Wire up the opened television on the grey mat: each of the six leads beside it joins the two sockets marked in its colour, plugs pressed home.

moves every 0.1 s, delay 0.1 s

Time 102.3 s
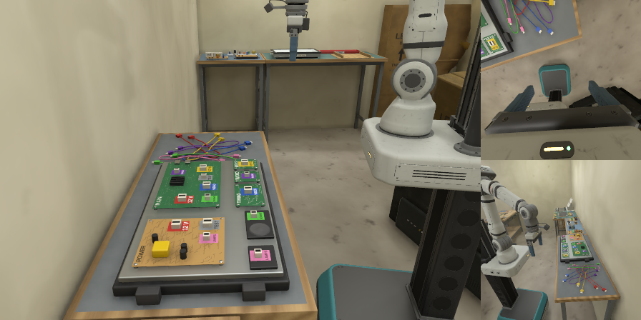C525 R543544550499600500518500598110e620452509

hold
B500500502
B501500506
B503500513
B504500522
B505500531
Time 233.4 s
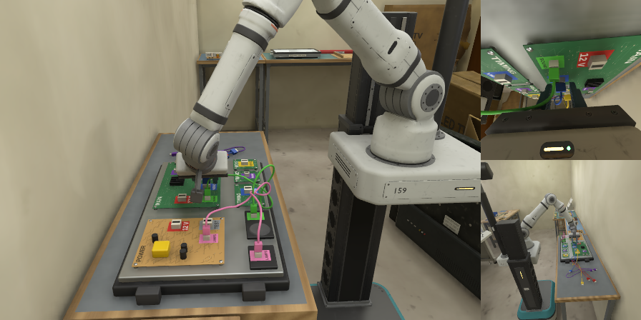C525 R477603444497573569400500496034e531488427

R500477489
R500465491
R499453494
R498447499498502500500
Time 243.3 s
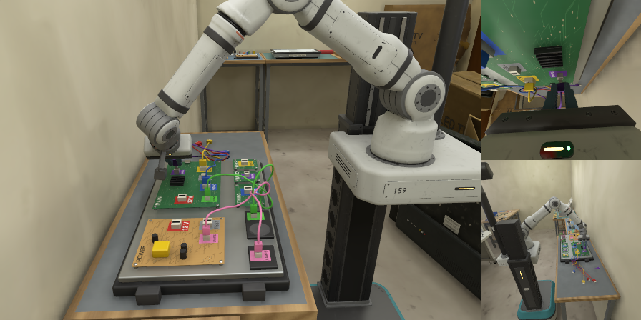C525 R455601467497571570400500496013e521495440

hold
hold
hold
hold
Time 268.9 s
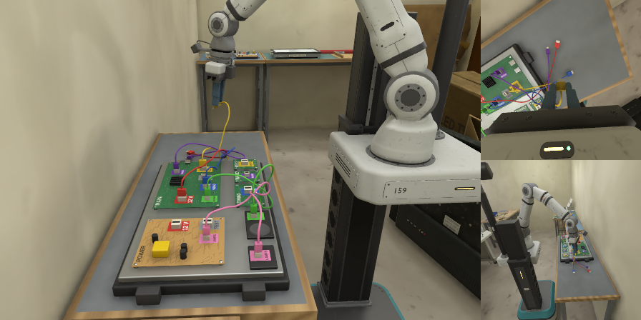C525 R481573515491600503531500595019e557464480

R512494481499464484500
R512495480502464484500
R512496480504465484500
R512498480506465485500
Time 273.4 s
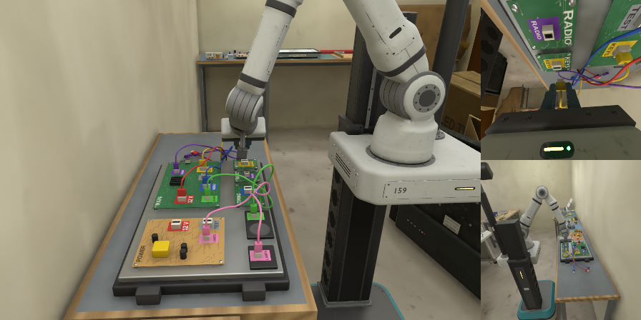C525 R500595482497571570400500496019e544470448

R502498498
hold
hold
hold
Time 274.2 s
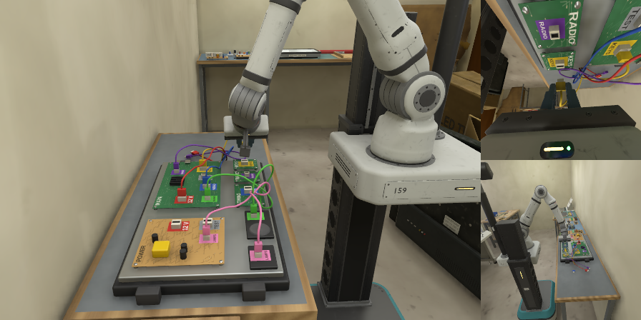C525 R502593480497571570400500496019e545469448

R500509498499500500500
R500510498
R500511498
R499511499
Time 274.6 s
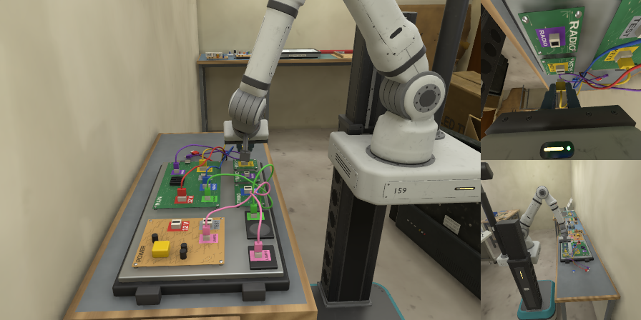C525 R502597480497572569400500496019e543471447

R499507500
hold
R501500500
hold
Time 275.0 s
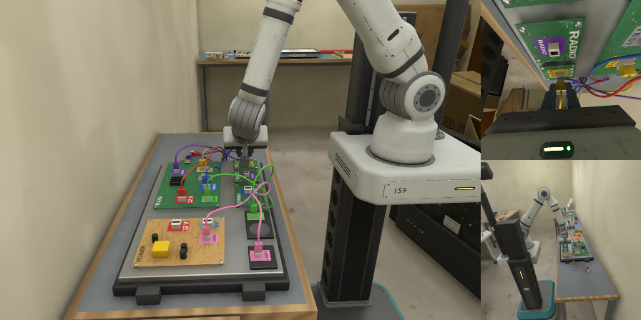C525 R501600479497572569400500496019e540473446

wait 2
R500500499
R500501499
R500502500
R499504501
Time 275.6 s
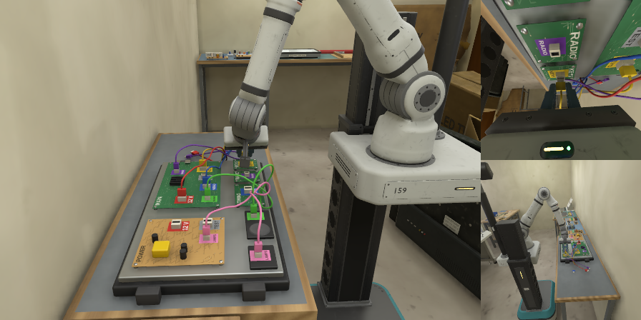C525 R502600479497572569400500496019e540474446

R499505501
R500505501
R500506501
R500506501
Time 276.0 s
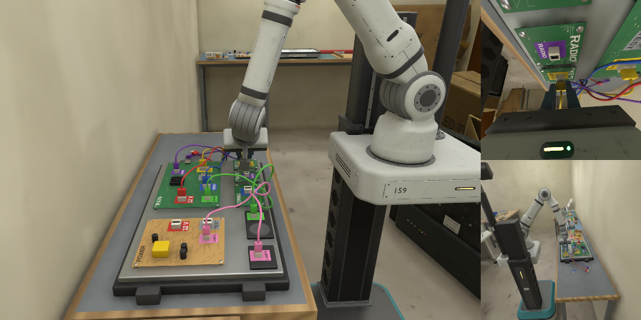C525 R501602479497572570400500496019e539475446

hold
hold
hold
R500507501
R500510500
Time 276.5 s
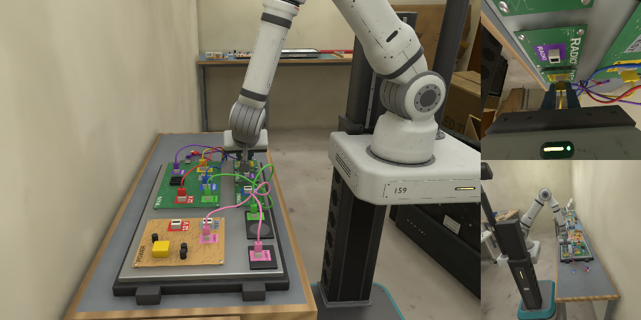C525 R501603479497572570400500496019e538475446

R500510500
R500510500498500499500
hold
hold
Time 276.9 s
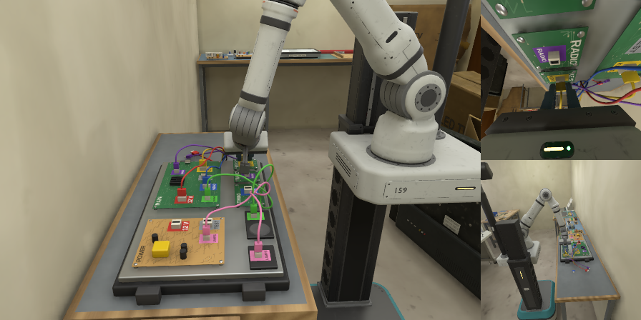C525 R501603479497570571400500496019e537476445

R500510500
R500511500
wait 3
R500507501
R500504501
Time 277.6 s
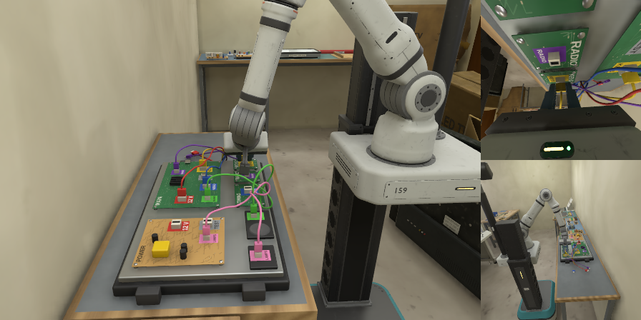C525 R501603479497570572400500496019e537477445

R500501501
R500498500
hold
R500498500
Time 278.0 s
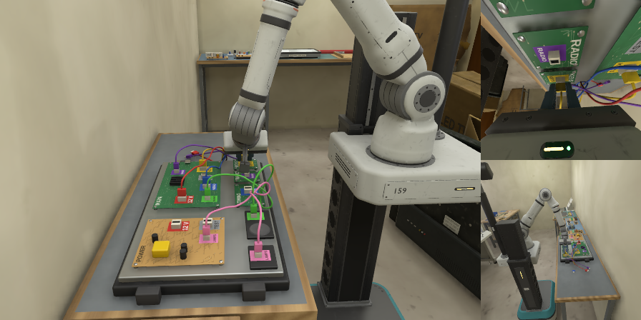C525 R501603479498572569400500496019e538476446

hold
hold
R500498500501500500515
hold
hold
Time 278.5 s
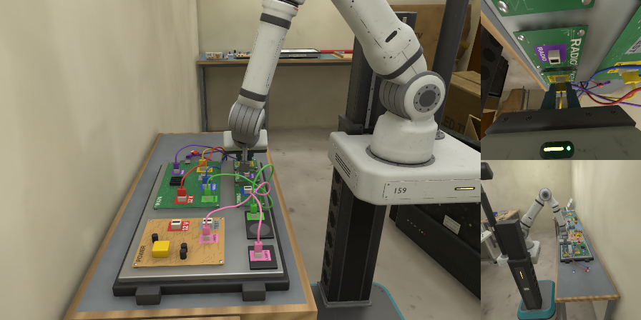C525 R501603480498572569400501496021e538475446

hold
hold
hold
R501498498500500500488
R501494494
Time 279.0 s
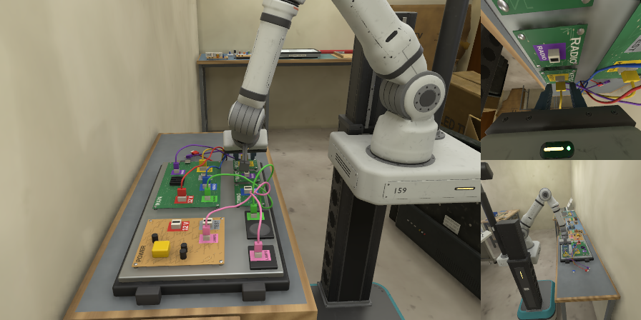C525 R501603480498572570400501496034e538475446

R500488491
R499482490
R498474492499501500500
R495464498498503500500
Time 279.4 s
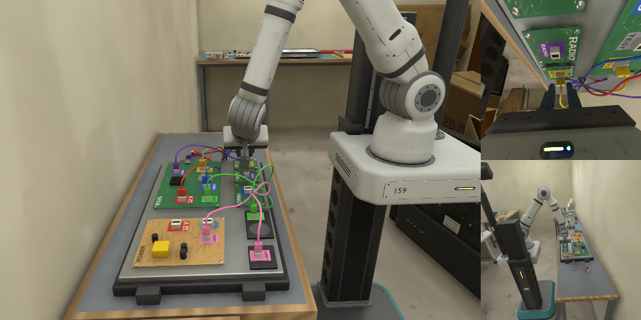C525 R501598476498572570400501496022e542472445

R490460505495510500500
R484462512490519501500
R480470516485526502500
R479479518483530504500
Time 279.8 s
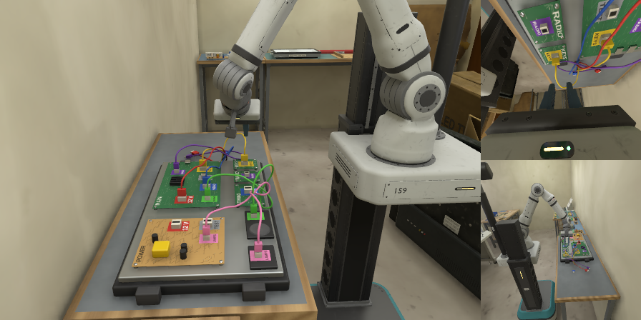C525 R497582478507577563401500512022e552465450

R479487519483532506500
R479493520484532509500
R479497520485533511500
R479501520486533513500
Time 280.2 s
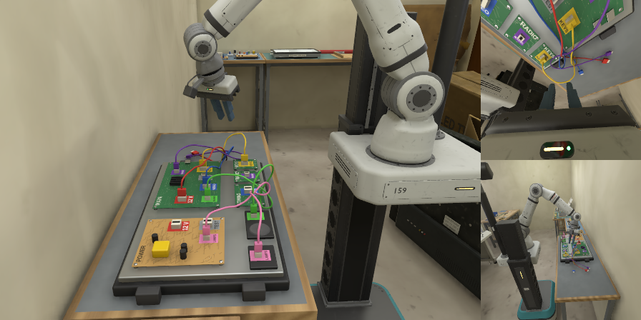C525 R488575486522592533417500555022e550466462

R478504520488533515500
R478507521490533516500
R479510521492532517500
R479513521494532518500
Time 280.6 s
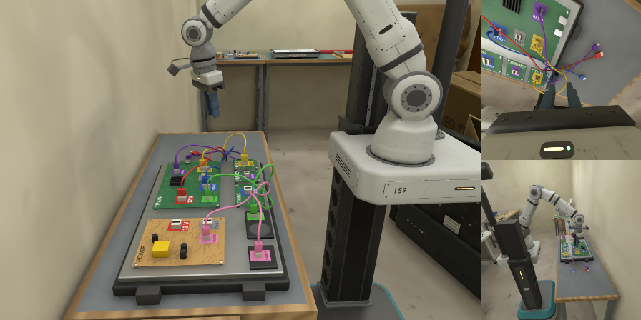C525 R479576495511599505454500589022e548468472

R479517521497532518500
R478521521499531518500
R477527521501530518500
R478534521502528516500
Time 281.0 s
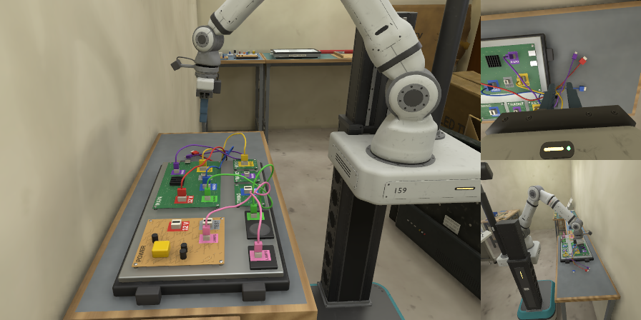C525 R469584504485599500501500600022e547470479

R480540519503522513500
R483545516503514508500
R487542511502507505500
R492535506
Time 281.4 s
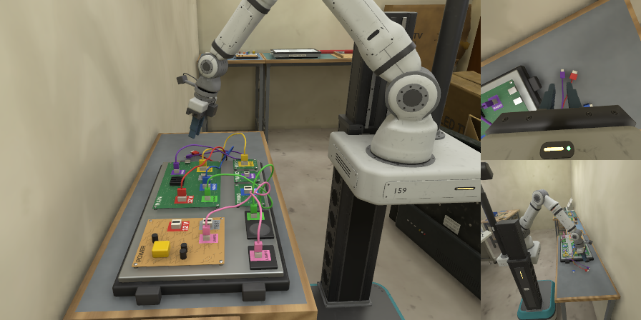C525 R460600513468594511534501594022e539478484

R497525502
R498516500
R499509500
R500505499
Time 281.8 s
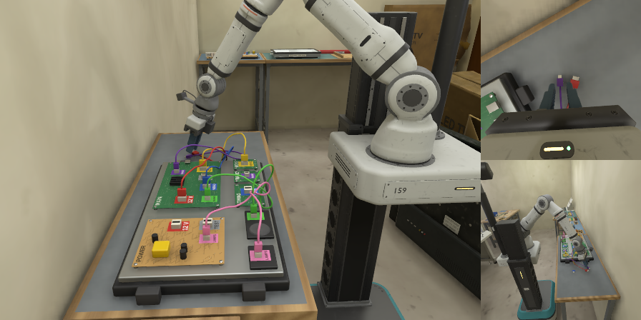C525 R458612515466593512536501593022e532485486

hold
hold
R500500500
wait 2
R499502500500501499500
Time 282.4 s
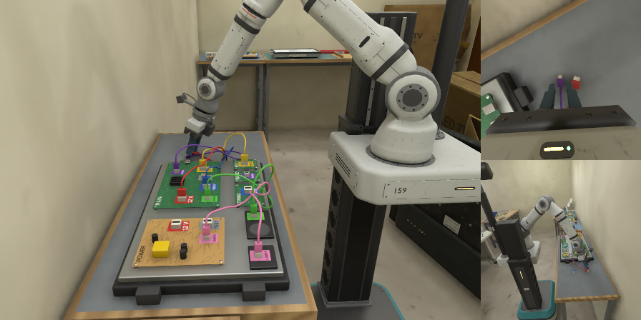C525 R458613515466593512535501594022e531486487

R498504500500502498500
R497508499500503498500
R497510499500503499500
R498507499
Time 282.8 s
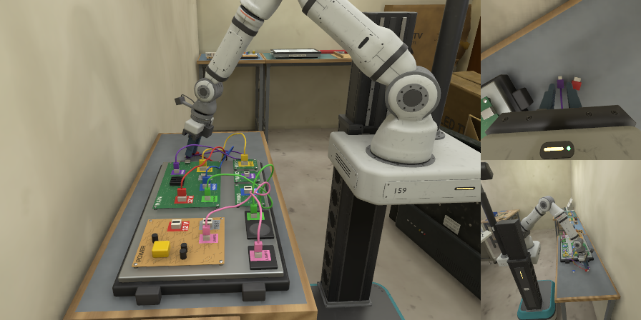C525 R457615515469594513538500592022e530488486

R499506499
R499507499499500499478
hold
hold
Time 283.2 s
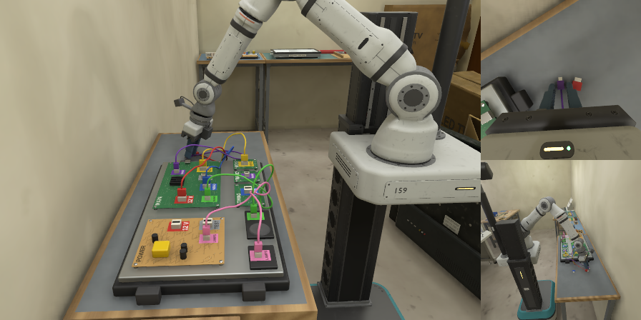C525 R457616515469594514539499592022e529489486

hold
hold
hold
hold
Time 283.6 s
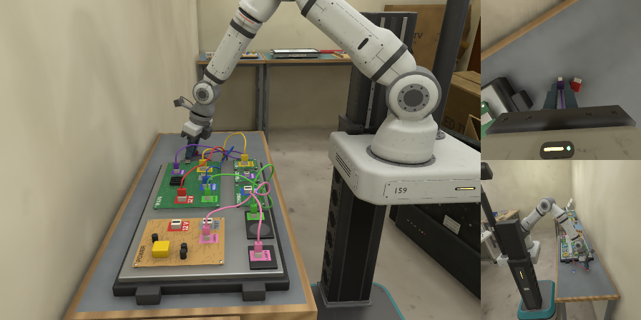C525 R456616515469594514539499592013e529489486

hold
R500500499
R500493498
R502479497
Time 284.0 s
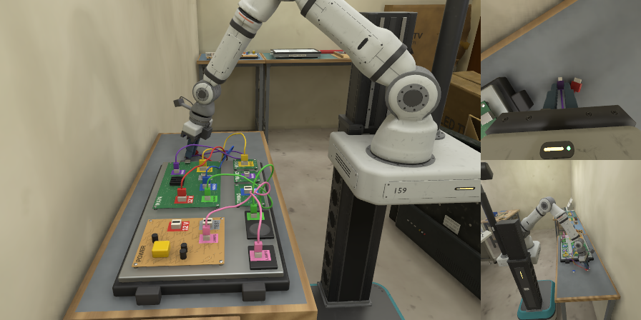C525 R456616515470594513539500592013e529489486

R504465495500498500500
R508455490499494497500
R512450485498489493500
R516451481497483489500
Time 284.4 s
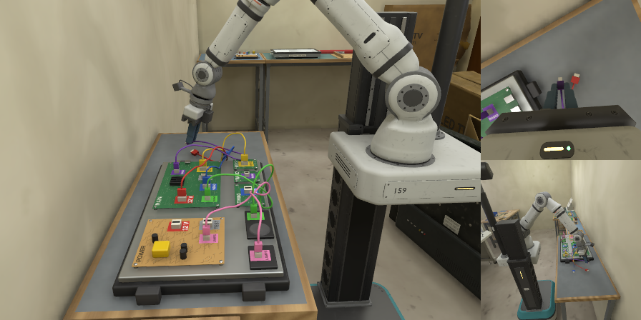C525 R459600511472595511534499594013e536480483

R518456478496477486500
R520464476497473483500
R521469475499471482500
R521474474502470481500
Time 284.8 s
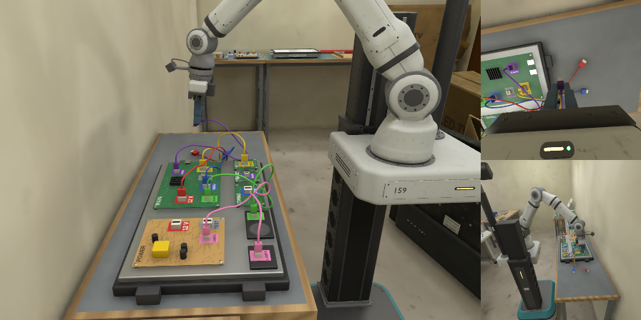C525 R467582502491600500499499600013e545472478

R522478474504469481500
R522482474506468481500
R523485474508468481500
R523488474510468483500
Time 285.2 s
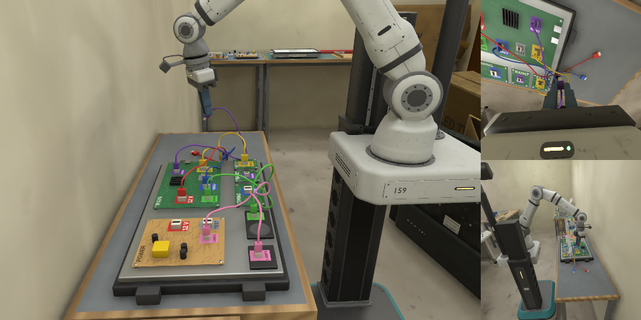C525 R477573491517598510453499588013e546469471

R522491474512468484500
R523494474514469486500
R523498474515469488500
R523501473516469490500
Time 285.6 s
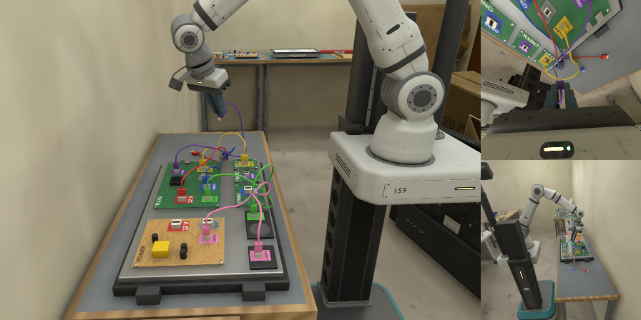C525 R487570479527588539418500557013e548467459

R523505473517469492500
R524513472518470495500
R524521472517473497500
R521530476512480498500
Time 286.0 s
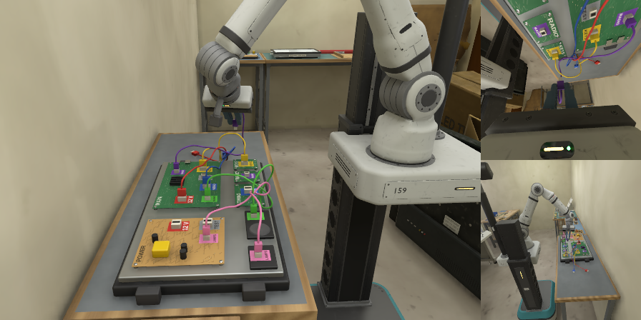C525 R497574467509571570401500513013e553465446

R516537481507487499500
R510535489503494500500
R506529494501498500500
R503520498
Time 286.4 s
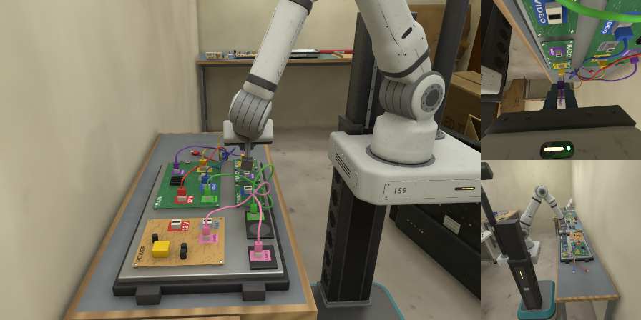C525 R503588460497563578400500497013e548470435

R501513499
R500506500
R500503500
hold
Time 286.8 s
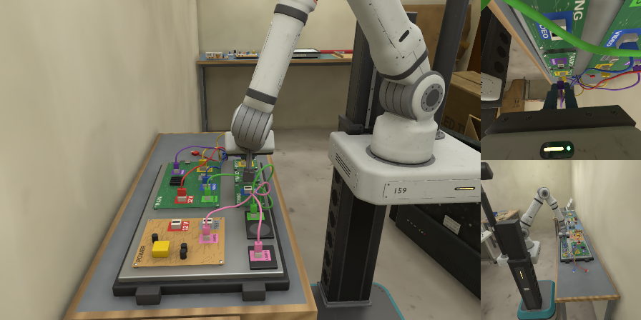C525 R504593459497563577400500496013e544474432

hold
hold
R499502500
R499506500
R499508500
